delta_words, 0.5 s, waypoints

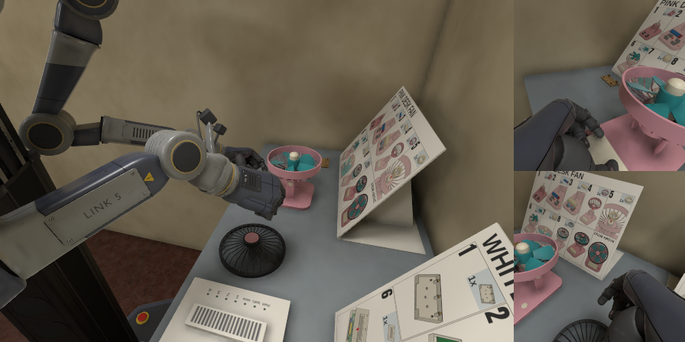R -3 350 430, 1 89 46, 100 0 -2, 33, tips 15 13 124, 15 80 125, 6 43 74, -10 40 66, -21 39 60. L -4 444 671, 62 70 -36, -52 2 -85, 20, tips 20 -23 124, 17 -71 125, 6 -44 73, -9 -40 64, -21 -40 58. Base. Camera 490, -2 54 84, 100 3 0

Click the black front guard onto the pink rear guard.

R left 23 down 40 near 50 tipaway 8 open 1t500500500i500500500m500500501r500500500l500500500 L left 3 down 10 near 4 tipnear 1 tipleft 1 open 4t496503500i498498500m500500499r500500500l500500500 B500500500
